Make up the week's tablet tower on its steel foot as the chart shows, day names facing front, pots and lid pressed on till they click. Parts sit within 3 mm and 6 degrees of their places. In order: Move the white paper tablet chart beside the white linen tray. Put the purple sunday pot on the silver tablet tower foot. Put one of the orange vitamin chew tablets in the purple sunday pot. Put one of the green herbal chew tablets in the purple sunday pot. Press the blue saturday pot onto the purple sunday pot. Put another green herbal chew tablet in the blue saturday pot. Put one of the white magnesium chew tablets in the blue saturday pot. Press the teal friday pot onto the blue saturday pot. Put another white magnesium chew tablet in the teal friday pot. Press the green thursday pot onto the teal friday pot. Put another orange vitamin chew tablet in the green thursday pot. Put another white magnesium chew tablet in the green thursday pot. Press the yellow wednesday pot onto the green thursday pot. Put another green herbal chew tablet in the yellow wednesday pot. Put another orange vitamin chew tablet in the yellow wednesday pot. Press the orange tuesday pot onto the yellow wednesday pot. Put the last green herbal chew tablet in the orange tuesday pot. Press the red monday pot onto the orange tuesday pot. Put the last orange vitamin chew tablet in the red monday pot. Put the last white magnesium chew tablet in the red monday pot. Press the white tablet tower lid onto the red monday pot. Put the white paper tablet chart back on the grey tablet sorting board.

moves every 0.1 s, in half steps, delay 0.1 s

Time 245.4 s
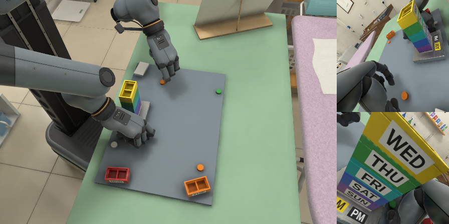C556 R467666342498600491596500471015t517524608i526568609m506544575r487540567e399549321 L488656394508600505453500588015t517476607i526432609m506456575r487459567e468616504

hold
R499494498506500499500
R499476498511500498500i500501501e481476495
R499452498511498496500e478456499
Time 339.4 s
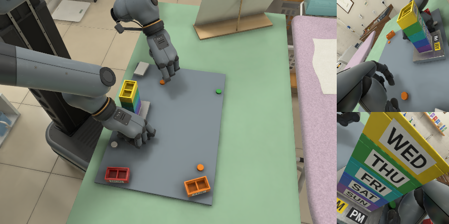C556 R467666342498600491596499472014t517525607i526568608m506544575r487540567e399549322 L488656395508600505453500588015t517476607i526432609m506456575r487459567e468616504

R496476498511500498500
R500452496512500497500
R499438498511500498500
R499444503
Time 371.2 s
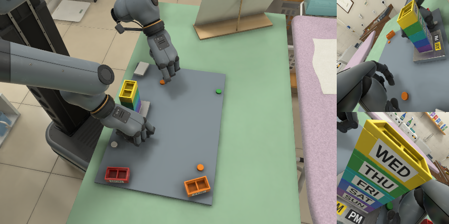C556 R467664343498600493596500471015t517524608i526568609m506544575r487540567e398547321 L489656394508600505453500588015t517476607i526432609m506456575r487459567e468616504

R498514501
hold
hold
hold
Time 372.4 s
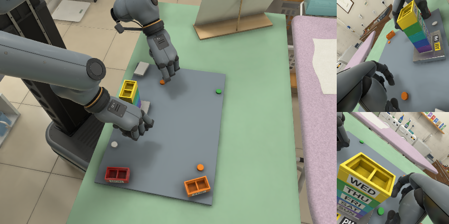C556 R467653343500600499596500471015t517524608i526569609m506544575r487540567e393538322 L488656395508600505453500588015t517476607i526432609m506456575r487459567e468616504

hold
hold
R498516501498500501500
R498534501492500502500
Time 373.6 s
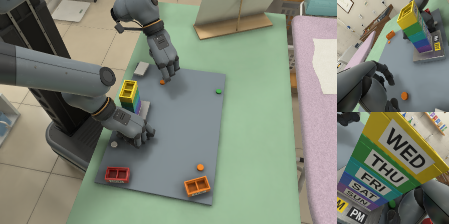C556 R467666342498600491596499471015t517525607i526568609m506544575r487540567e399548322 L488656395508600505453500588015t517476607i526432609m506456575r487459567e468616504

hold
R499492498505500501500
R499476498511500498500
R501452497512500497500
R497438499511500498500
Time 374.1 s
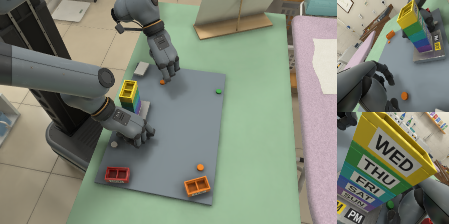C556 R467664342498600495596500471015t517524608i526569609m506544575r487540567e397547321 L489656394508600505453500588015t517476607i526432609m506456575r487459567e468616504

R500444500506500499500
R501464502
R503482501e499480505
Re502490503
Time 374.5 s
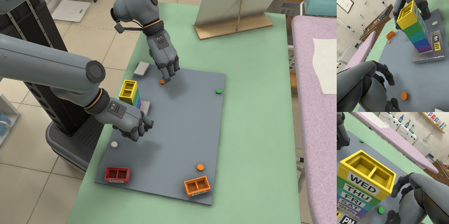C556 R467653342499600500596501471015t517524608i526569609m506544575r487540567e392538321 L488656394508600505453500588015t517476607i526432609m506456575r487459567e468616504

hold
hold
R498516501496500500500
R498534501491500501500
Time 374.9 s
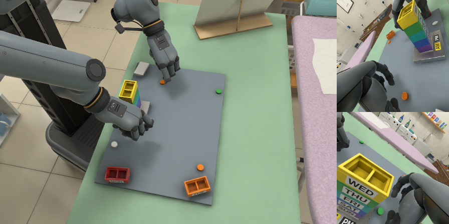C556 R467653342499600500596501471015t517524608i526569609m506544575r487540567e393537322 L488656394508600505453500588015t517476607i526432609m506456575r487459567e468616504

R499548503489500502500
R501552502489500502500
R500544500492500502500
R498530501496500500500
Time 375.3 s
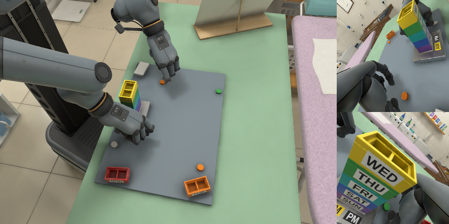C556 R467662342498600493596500471015t517524608i526569609m506544575r487540567e397545321 L488656394508600505453500588015t517476607i526432609m506456575r487459567e468616504

R498518501497500499500
R498514501
hold
hold
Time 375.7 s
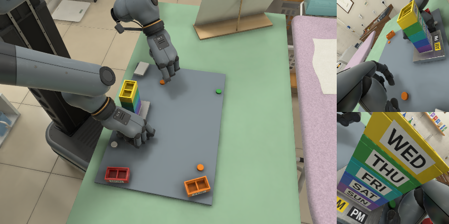C556 R467666342498600491596499471015t517525608i526568609m506544575r487540567e399548322 L488656394508600505453500588015t517476607i526432609m506456575r487459567e468616504

hold
R499492498505500501500
R499476498511500498500
R501452497512500497500e476458498
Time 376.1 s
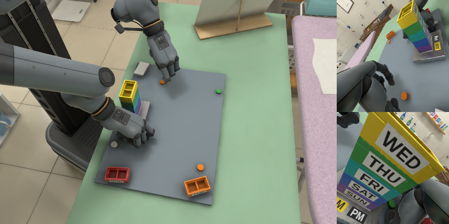C556 R467665342498600493596500471015t517524608i526569609m506544575r487540567e399548321 L488656394508600505453500588015t517476607i526432609m506456575r487459567e468616504

R497438499511500498500e476446503
R500444500506500499500
R501462502
R500482500
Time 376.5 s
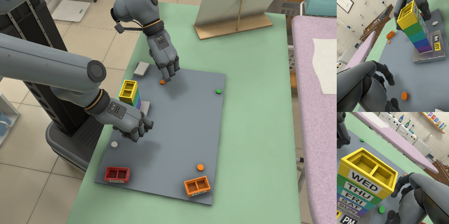C556 R467654342500600500596500471015t517524608i526569609m506544575r487540567e393539321 L488656394508600505453500588015t517476607i526432609m506456575r487459567e468616504

hold
hold
hold
R501516502496500500500
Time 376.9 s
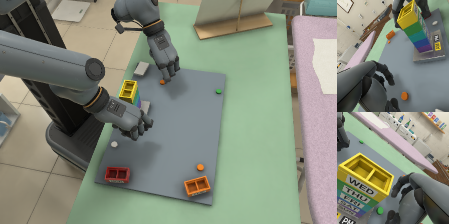C556 R467653342499600500596501471015t517524608i526569609m506544575r487540567e393537322 L488656394508600505453500588015t517476607i526432609m506456575r487459567e468616504

R502534503492500502500
R502550503490500503500
R501554502491500501500
R500544500493500500500
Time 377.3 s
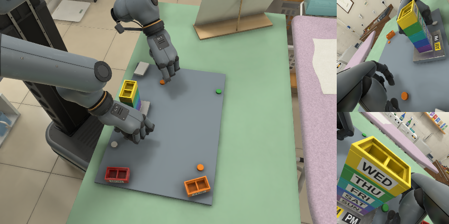C556 R467661343498600494596501471015t517524608i526569609m506544575r487540567e397542322 L488656394508600505453500588015t517476607i526432609m506456575r487459567e468616504

R498530501496500500500
R498518501
R500514500498500501500
hold
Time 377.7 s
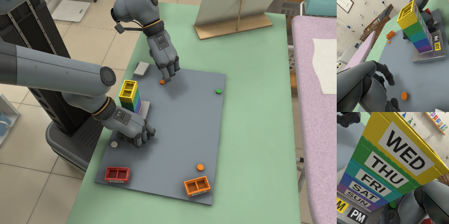C556 R467666343498600492596500471015t517524608i526568609m506544575r487540567e399548322 L488656394508600505453500588015t517476607i526432609m506456575r487459567e468616504

hold
hold
R497494499506500499500
R496476498511500498500
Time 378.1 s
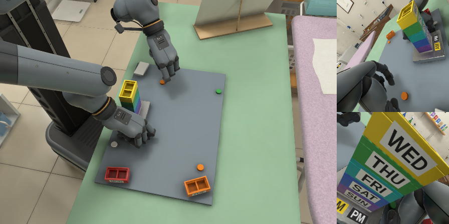C556 R467666343498600492596500471014t517525608i526568609m506544575r487540567e400548322 L488656394508600505453500588015t517476607i526432609m506456575r487459567e468616504

R498452497511500496500
R500438500511500496500e472448500
R500446500
R500462500
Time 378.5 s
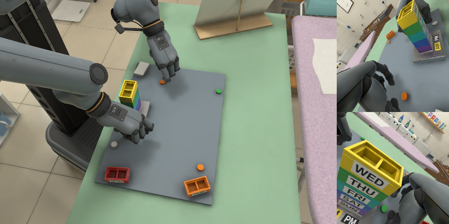C556 R467656342500600500596500471015t517524608i526568609m506544575r487540567e394541321 L488656394508600505453500588015t517476607i526432609m506456575r487459567e468616504

R500482500
hold
hold
hold
